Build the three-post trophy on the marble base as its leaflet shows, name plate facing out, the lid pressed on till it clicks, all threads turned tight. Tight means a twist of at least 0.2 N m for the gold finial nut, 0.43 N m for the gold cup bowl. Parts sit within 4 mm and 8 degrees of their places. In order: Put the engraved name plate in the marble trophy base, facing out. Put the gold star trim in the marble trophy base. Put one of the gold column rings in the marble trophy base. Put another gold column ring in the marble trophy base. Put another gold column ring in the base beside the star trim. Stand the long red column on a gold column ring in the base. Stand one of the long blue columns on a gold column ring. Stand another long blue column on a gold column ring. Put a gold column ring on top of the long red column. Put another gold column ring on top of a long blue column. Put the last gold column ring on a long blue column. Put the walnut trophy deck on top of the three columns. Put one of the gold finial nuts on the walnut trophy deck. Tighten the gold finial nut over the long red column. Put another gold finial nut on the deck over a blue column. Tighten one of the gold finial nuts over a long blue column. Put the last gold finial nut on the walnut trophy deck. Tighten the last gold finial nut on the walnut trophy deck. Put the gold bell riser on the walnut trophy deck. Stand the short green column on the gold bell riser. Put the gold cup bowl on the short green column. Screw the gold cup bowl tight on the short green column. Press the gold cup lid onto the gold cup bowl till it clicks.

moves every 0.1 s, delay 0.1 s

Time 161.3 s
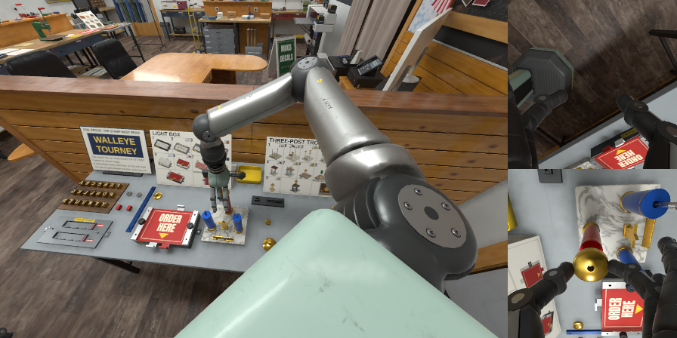C549 R470645348501600501496501400036t500471644i523578645m500524646r477578645e534542358 L360639236500600500434500575055t500537645i523405636m500464647r477405636e370544167

R501504499
R501504500
R502504500
hold
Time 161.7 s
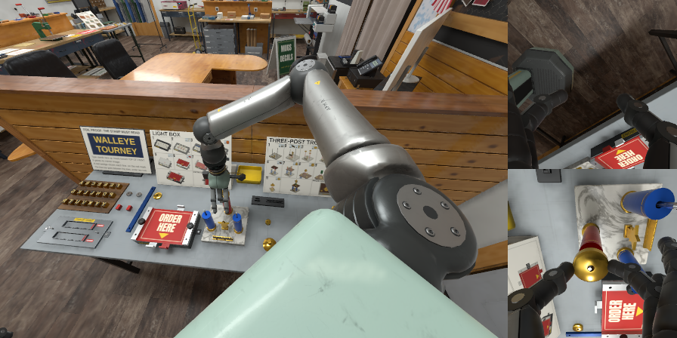C549 R470647348501600501496501400036t500471644i523578645m500524646r477578645e534543358 L360639236500600500434500575055t500537645i523405636m500464647r477405636e370544167

hold
hold
R501505500
R501511500
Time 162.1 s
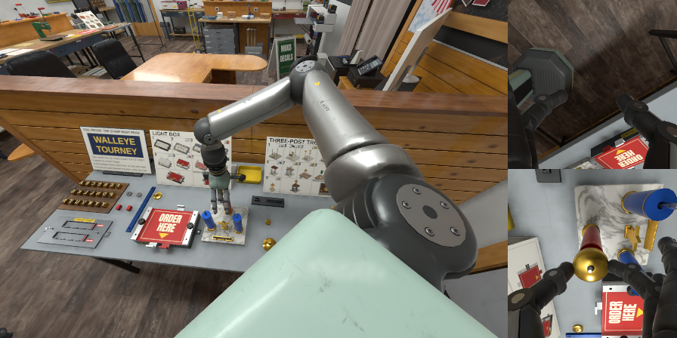C549 R470648348501600501496501400036t500471644i523578645m500524646r477578645e533544358 L360639236500600500434500575055t500537645i523405636m500464647r477405636e370544167

R501513499
R501511500
R502506500
hold
